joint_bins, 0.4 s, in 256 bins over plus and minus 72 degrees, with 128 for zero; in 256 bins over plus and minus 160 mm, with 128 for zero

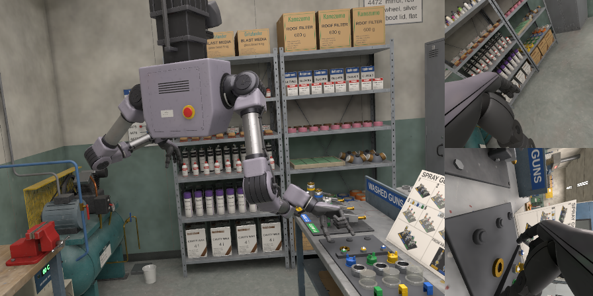R joints -27 11 94 -50 -77 57, 193 -488 59, -46 -50 -73, 65 -75 10, 61, tips 15 -5 124, 25 99 126, 5 43 74, -11 40 66, -27 38 60. L joints -15 48 137 28 -76 34, 401 362 283, 0 0 -100, -100 0 0, 96, tips 15 12 123, 26 -105 124, 5 -106 125, -16 -106 122, -40 -102 103. Torso joints 654. Base. Camera -1134 -683 583, 89 44 -13, 43 -90 -8

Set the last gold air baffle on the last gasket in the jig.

117 138 141 149 136 140 95 128 139 118 127 116 119 128 128 128 128 128 128 128 128 128 128 128 128 128 128 128 255 128 128 128 128 128 128 128 128 128 128 128 128 128 128 128 128 128 128 128
